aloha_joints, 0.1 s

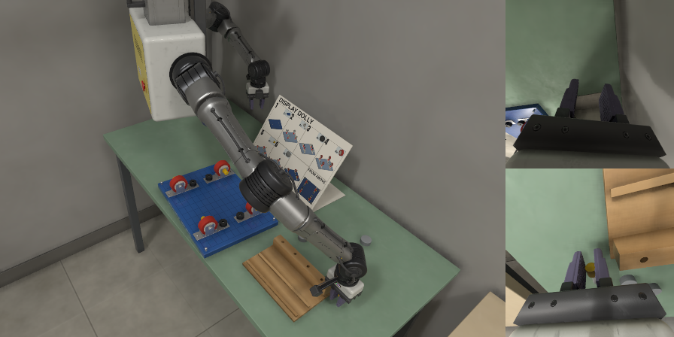R joints 31 77 -74 58 104 -49 139, 317 -730 45, -1 0 -100, -26 96 0, 17. L joints 80 46 -113 115 70 -66 -26, 420 210 149, 0 0 -100, 98 -17 0, 36. Torso joints 483. Base. Camera -208 -1216 1052, 31 71 -63, 93 -36 6
[1.402, 0.810, -1.972, 2.012, 1.219, -1.160, -0.446, 0.38, 0.547, 1.340, -1.293, 1.010, 1.811, -0.853, 2.422, 0.18, 0.483, 0.000, 0.000, 0.000]

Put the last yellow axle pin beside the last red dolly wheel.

[1.403, 0.811, -1.972, 2.013, 1.219, -1.160, -0.446, 0.38, 0.552, 1.464, -1.287, 1.227, 1.761, -0.851, 2.461, 0.16, 0.483, 0.000, 0.000, 0.000]
